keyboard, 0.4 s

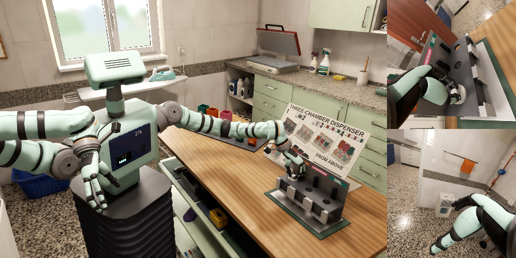R -212 421 532, 46 88 -12, -6 -11 -99, 81, tips 13 -10 103, 18 89 104, 3 90 105. L 382 658 928, 1 100 3, -85 -1 53, 8, tips 12 -29 104, 18 -50 105, 3 -51 105. Base. Camera 760, -1 43 90, 100 3 0

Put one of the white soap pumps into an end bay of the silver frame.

L> x1 thumb 0 12 4 index 1 -6 2 middle 0 -4 2
